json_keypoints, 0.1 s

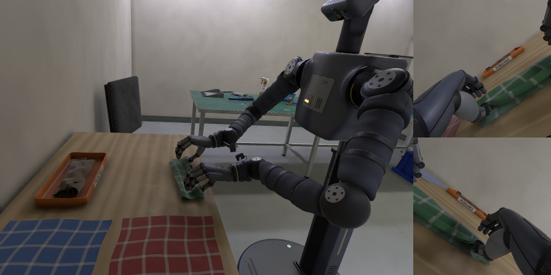R 550 -137 830, 63 11 -76, 75 13 64, 27, tips 15 26 124, 21 68 125, 4 68 125, -12 68 121, -28 69 109. L 536 74 831, 64 -3 -77, -77 3 -64, 26, tips 15 -27 124, 21 -68 125, 4 -68 125, -12 -68 121, -27 -69 109. Base. Camera 650 769 1279, -19 -91 -36, -98 17 9
{"right": {"points": [474.0, -150.4, 922.1, 532.5, -140.4, 815.2, 567.9, -134.1, 845.5], "thumb": [15.5, 25.8, 124.1], "index": [20.9, 67.9, 125.4], "middle": [3.9, 67.9, 125.4], "ring": [-12.3, 68.0, 121.5], "little": [-27.7, 69.2, 109.1]}, "left": {"points": [459.4, 77.7, 922.7, 518.9, 75.1, 816.0, 554.0, 73.7, 845.5], "thumb": [15.2, -26.6, 124.1], "index": [20.6, -67.6, 125.4], "middle": [3.7, -67.5, 125.3], "ring": [-12.2, -67.8, 121.3], "little": [-27.4, -69.1, 109.3]}, "base": [0.0, 0.0, 0.000]}

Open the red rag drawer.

{"right": {"points": [472.9, -150.6, 922.9, 531.5, -140.6, 816.1, 566.7, -134.4, 846.2], "thumb": [15.4, 25.2, 124.4], "index": [21.0, 66.8, 125.4], "middle": [3.9, 68.1, 125.4], "ring": [-12.1, 68.0, 121.1], "little": [-28.0, 69.1, 109.5]}, "left": {"points": [457.4, 78.0, 923.4, 516.7, 75.3, 816.5, 552.1, 73.9, 846.3], "thumb": [15.0, -25.6, 124.3], "middle": [3.7, -67.9, 125.6], "ring": [-12.1, -68.2, 121.2], "little": [-27.2, -69.6, 109.3]}, "base": [0.1, 0.0, 0.000]}
